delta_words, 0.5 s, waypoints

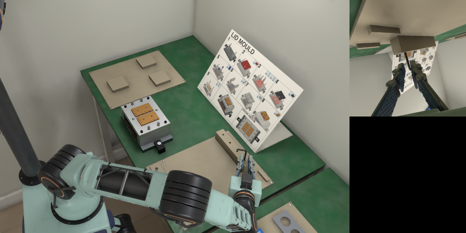R 257 979 707, 20 26 95, -98 0 21, 16. Base. Camera 1059, 1 73 68, 100 -1 0

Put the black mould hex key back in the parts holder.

R right 2 down 9 away 21 tipnear 1 tipright 2 B500500500
